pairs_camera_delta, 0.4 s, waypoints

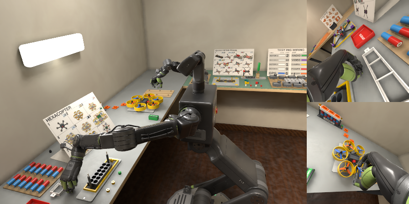R 26 -105 1712, 7 92 39, -78 -20 60, 11, tips 17 29 106, 18 65 108, 6 44 74, -10 40 66, -21 39 59. L -387 408 1041, 6 94 33, 36 -33 88, 5, tips 15 -35 124, 24 -54 125, 6 -55 125, -10 -40 61, -21 -39 55. Base. Camera 1590, -8 -92 -39

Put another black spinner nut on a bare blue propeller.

R: position x=+0 y=+0 z=+0 grip=-1 thumb thumb_x=+0 thumb_y=+0 thumb_z=+0 index index_x=-1 index_y=+0 index_z=+0 middle middle_x=+0 middle_y=+0 middle_z=-1 ring ring_x=+0 ring_y=+0 ring_z=+0 little little_x=+0 little_y=+0 little_z=+0 | L: position x=-2 y=-17 z=-7 grip=-5 thumb thumb_x=+1 thumb_y=-8 thumb_z=-2 index index_x=-1 index_y=+4 index_z=-2 middle middle_x=+0 middle_y=+4 middle_z=-2 ring ring_x=+0 ring_y=+0 ring_z=-3 little little_x=+0 little_y=+0 little_z=-2 | base forward=+0 left=+0 turn_left=+0.0
